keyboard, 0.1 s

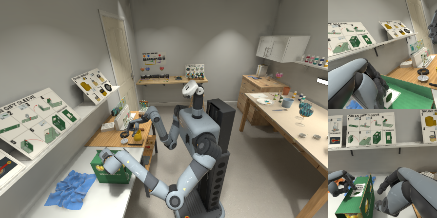R -274 608 771, -32 76 -57, -92 -10 38, 6, tips 17 30 124, 25 62 125, 6 44 74, -13 40 66. L -394 677 646, -13 82 56, 75 45 -48, 0, tips 24 -43 81, 24 -48 124, 6 -44 75, -13 -40 67. Base. Camera 924, -3 48 88, 100 6 0

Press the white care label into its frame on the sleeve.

L> d1 r8 s12
